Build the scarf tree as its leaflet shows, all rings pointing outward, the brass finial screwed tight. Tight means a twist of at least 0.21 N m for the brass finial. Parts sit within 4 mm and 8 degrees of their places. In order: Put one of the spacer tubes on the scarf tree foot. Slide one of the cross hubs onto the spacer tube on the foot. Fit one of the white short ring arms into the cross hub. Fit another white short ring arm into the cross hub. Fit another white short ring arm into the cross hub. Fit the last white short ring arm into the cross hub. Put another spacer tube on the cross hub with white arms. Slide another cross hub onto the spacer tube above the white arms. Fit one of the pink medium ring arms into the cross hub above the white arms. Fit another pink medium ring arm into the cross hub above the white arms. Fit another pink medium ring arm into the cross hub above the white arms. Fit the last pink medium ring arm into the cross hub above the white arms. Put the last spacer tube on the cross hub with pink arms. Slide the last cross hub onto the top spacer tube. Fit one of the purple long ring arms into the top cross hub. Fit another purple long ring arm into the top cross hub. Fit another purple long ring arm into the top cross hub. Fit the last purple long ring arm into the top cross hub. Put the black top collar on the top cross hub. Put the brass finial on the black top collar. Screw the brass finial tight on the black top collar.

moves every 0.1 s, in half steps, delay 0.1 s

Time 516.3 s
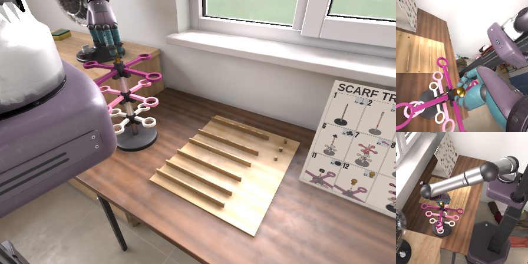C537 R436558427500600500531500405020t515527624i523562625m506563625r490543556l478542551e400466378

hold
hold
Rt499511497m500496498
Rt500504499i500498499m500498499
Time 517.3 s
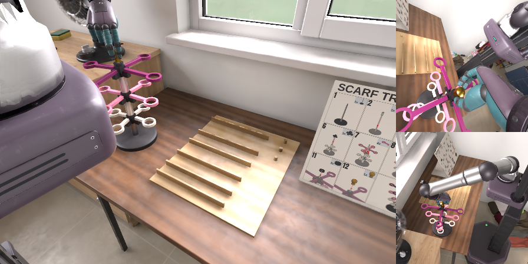C537 R436558427500600499526500404030t515522624i524567625m506568625r490543556l478542551e402466379

Rr500498506l501498505
Rm501501500r500499505l500498504
Rt500501500r500500507l501498506
R502498496501490498500
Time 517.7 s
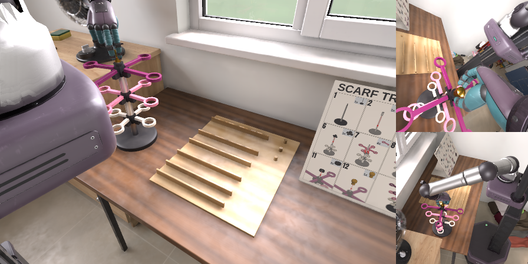C537 R436558427500600500526500404031t515523624i524570625m506569625r490540560l478540554e402466379

R502498496503474499500r500500504l501499504
R499498497502448501500r500500502
R499498497500422500500
R499498497500400500500e447474446
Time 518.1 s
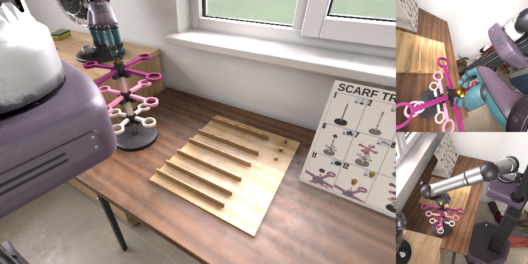C537 R436558427500600500538500408031t515523624i524570625m507570625r490540565l479539559e400465377

R501498498501386498500
R501498498501380498500
R500496500501376498500
R498496499501376498500
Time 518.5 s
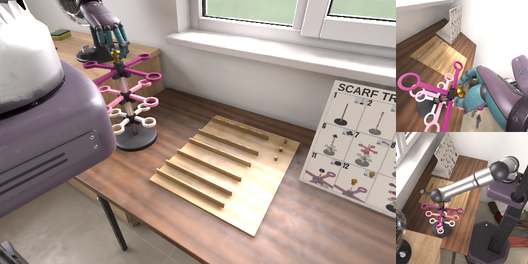C537 R436558428499600500585501447031t515523624i524570625m507570625r490540566l479539559e392459367

R498498499501376498500
R499498497501376498500
R499498497501378498500
R499498497500378500500
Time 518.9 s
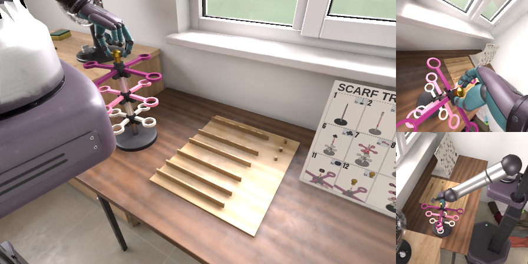C537 R436558428500600500599500516031t515523624i524570625m507570625r490540566l479539559e390449356

R499500497502378501500
R499500497502376501500
R497500496502376501500
R497498496502376501500
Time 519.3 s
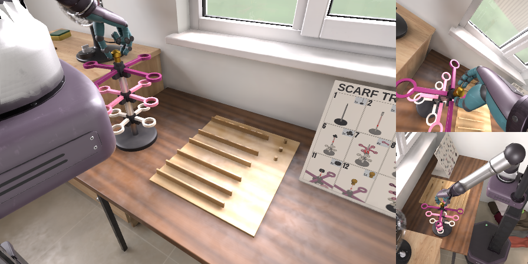C537 R436558428500600499564501577031t515523625i524570625m507570625r490540566l479539559e398439352

R499498497502378501500e649458539
R499496497502378501500e653470539
R499496497501378503500e633488539
R499496497501376503500
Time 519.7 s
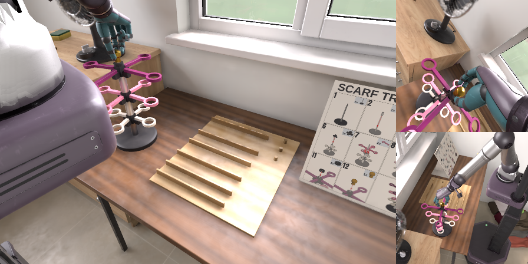C537 R435559428501600500498500600031t515523624i524570625m507570625r490540566l479539559e420432358

R501496494501376503500
R502498492499376502500
R502500492497378501500
R504500493497378501500e518550557
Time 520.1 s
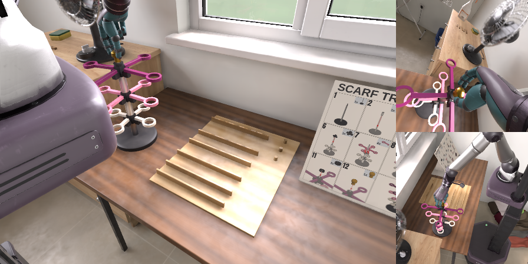C537 R435558428501600501432500574032t515523625i524570625m507570625r490540566l479539559e435434364

R505500494497378501500t500502499
R505500494499378502500
R505498494500378500500
R505498496500378500500t499501500
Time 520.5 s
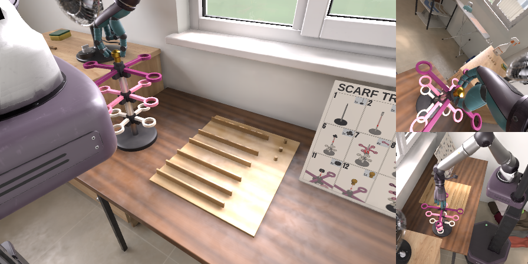C537 R435558427500600501401500511031t515524624i524570625m507570625r490540566l479539559e437442373

R505498496498378499500
R504500497498382499500t500499500
R504500497498390499500t500499500
R503500499498412499500e466538523
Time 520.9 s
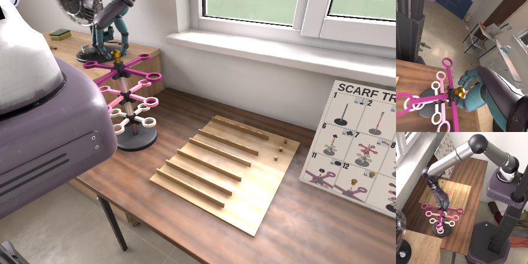C537 R435558427500600501417500444031t515524624i524570625m507570625r490540566l479539559e436451380

R501498498498438499500e460530516
R501498498500466500500
R500498496500484500500
hold
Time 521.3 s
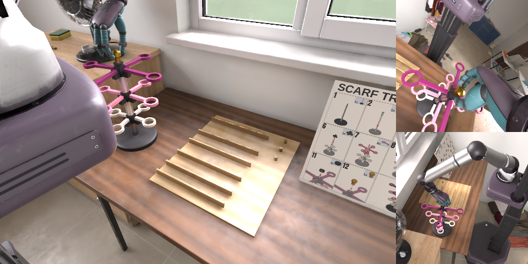C537 R436558427500600500448500415031t515524624i524570625m507570625r490540566l479539559e430455383

hold
hold
Rt500504500i500496500m500495500
hold
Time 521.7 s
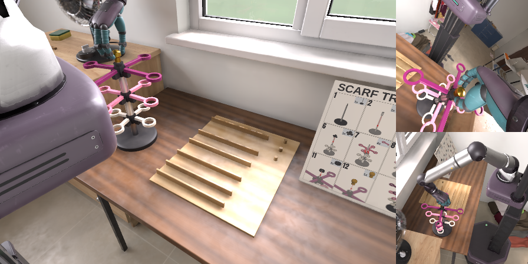C537 R436558427500600500450500413031t515524624i524570625m507570625r490540566l479539559e430456383

Ri500496500
Rt500498500i500496500m500495500
Ri500496500m500495500
Ri500496500m499500500
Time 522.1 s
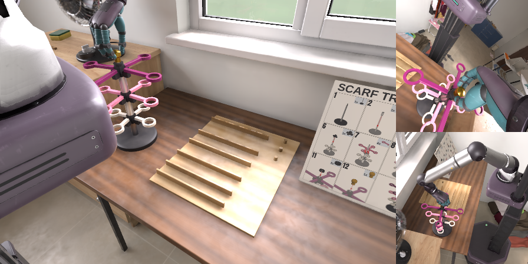C537 R436558427500600500450500413024t515525624i524564625m507564625r490540566l479539559e430456383

Ri500496500m500501500
R501500498i500495500
Rt500502500i500499500m500498500
Rt501507499i499498499m500495499r500500499l500501499
Rt501512498i499496498m500493498r500500497l500500497
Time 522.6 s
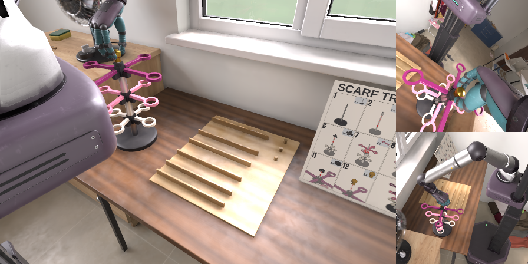C537 R436558427500600500450500413024t515524624i524562626m506564626r490540566l479539559e430456383

Rt501508498m500495498l501500497
Rt500507499r500500497l501500497
Rr500500497l501501497
hold
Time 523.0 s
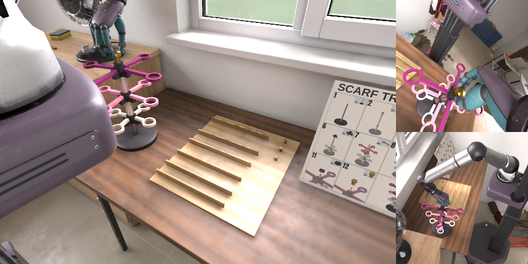C537 R436558427500600500450500413021t515526624i524561625m507563625r490540562l479539556e430456383

Rr500500497l500500498
R501498498500506500500r500501497l500500498
R501498498500516500500
R501498498500538500500
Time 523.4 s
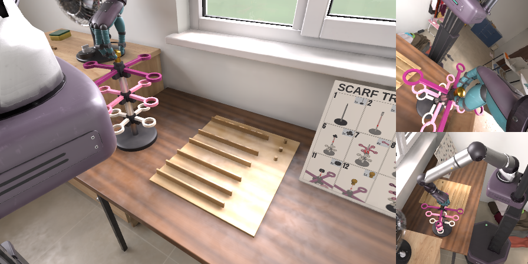C537 R436558427500600500449500414021t515526624i524561625m507563625r490541559l479540553e430456383

R499498497500564500500r500501498l500501499
R499498497500590500500t501508498m499494498
R499500497500608500500t501510497i499495498m499493497l500501499
R498498499500618500500t501508498m499494498r499501499l500501499
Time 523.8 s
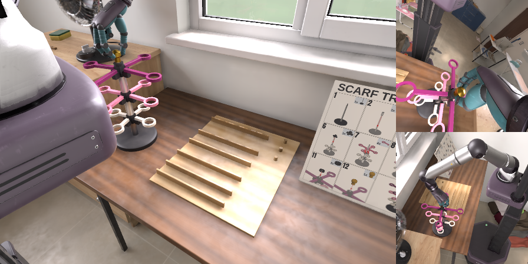C537 R436558427500600500420500439021t514527624i524562625m506564625r490542557l479541552e432453382

R498498499502622501500t502509498m500493497
R500498500502624501500t501506499i499496499m500495498
R500498500502622501500r500501499
R501498498500622500500
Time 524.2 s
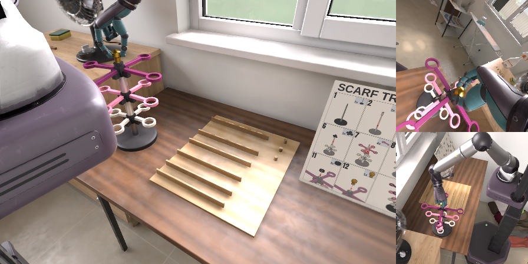C537 R435558427500600500400500506021t515526624i524562625m506563625r490542556l478542551e435445376

R501498498500622500500t500509498i499495499
R501498498500622500500t500510498m500495498
R503498499501622498500t500511497i499495498
R502498501501622498500t500512497i499493498m500493498e460466448
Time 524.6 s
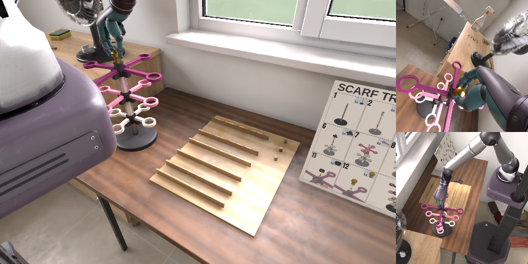C537 R435558428499600500429500570021t515526624i524561625m506563625r490543556l478542551e433437367

R503498499501622498500
R504498497500622500500e409492458
R505500496500622500500
R505500496500622500500
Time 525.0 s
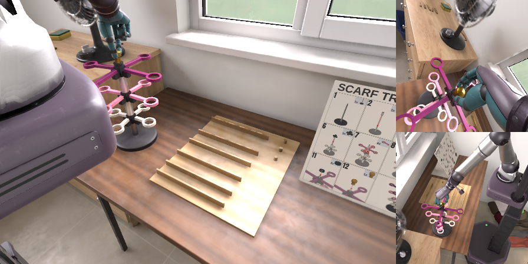C537 R435558428499600500492500600020t515526624i524560625m506562625r490543556l478542551e424432359

R505500496501622498500
R505498496501622498500
R502498496499622497500e393558481
R502498496498622499500
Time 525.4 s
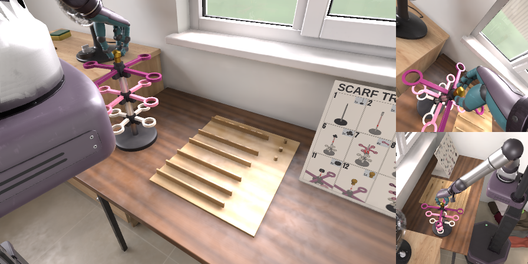C537 R436558428499600500560500580020t515526624i524560625m506562625r490543556l478542551e401438353

R503500495498622499500
R503500495500622500500
R503500495498622499500t502513497i499495498
R503500495498622499500
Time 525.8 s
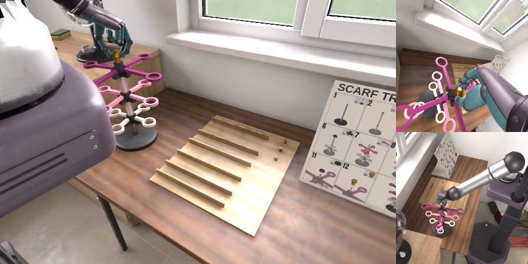C537 R436558428500600501598500521020t514526624i524560625m506562625r490543556l478542551e390447354

R503500495498622499500
R501500494500622500500
R501498494499622502500
R500498496499620502500
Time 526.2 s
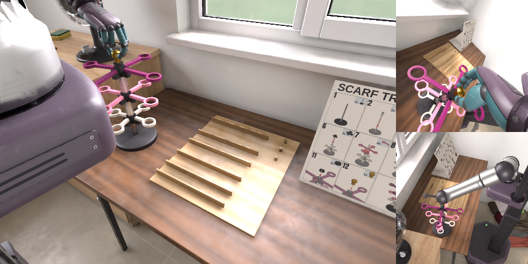C537 R436558428501600501588500452020t515526624i524561625m506562625r490543556l478542551e389458364

R502498496498614504500
R502500496499598502500
R502498496499574502500
R502498496499548502500
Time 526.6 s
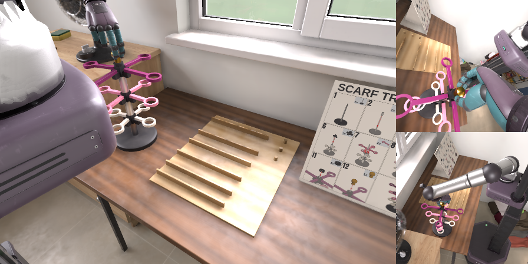C537 R436559427500600500541500409020t515526624i524561625m506562625r490543556l478542551e397466376

hold
R502498496500510500500t502511497i498495499
Rt502509498i499496499m500495498
hold
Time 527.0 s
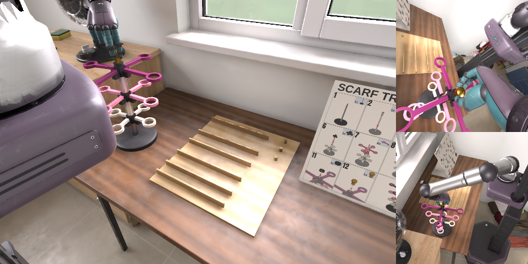C537 R436558427500600500527500404020t514526624i524561625m506562625r490543556l478542551e401467379

hold
Rt501505499i499498500m500497499
Rt500501500i499500500m500499500
Rt500498500i500502500m500502500
Rt500496500i500504500m500504500
R499500497t500496500i500504500m500504500
Rm500503500
Rt501502500i500505500m500504500r500498504l500499504
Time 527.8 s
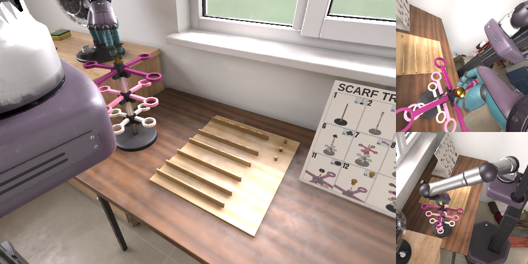C537 R436558427500600500527500404028t514522624i524564625m506566626r490543556l478542551e401467379

Rr500499504l500499503
Rr500498507l501498506
Rt500501500l500500503
R501498498502494501500r500500504l500500503
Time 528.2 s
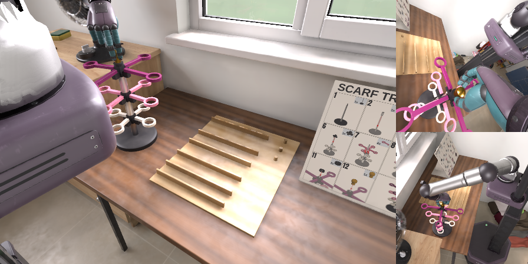C537 R436559427500600500527500404031t515524624i524569626m506570626r490541560l478540554e401467379

R501498498502484501500r500500502l500500502
R501498498500462500500r500500502
R500498496500434500500
R500498496500408500500r500500502l501500501
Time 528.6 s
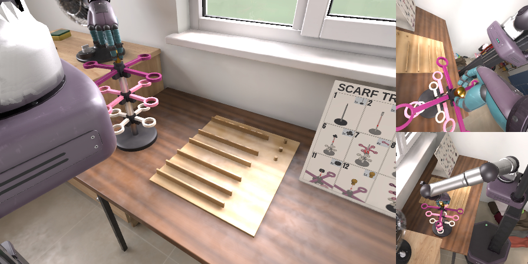C537 R436559428500600500535500406031t515524624i524569626m506570626r490541564l478540558e399466378

R499498497500392500500
R499498497501382498500
R500498500501378498500l500499501
R500496500501376498500
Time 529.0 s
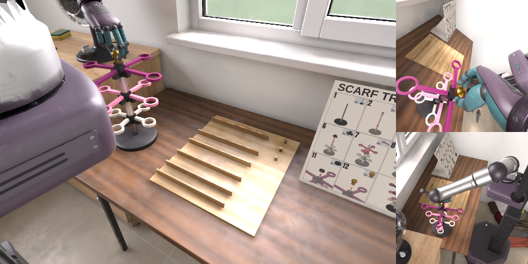C537 R436559428499600500580501440031t515524624i524569626m506570626r490541566l479540559e392461369

R500496500501376498500
R499498497501376498500
R499498497501376498500
R499498497501376498500
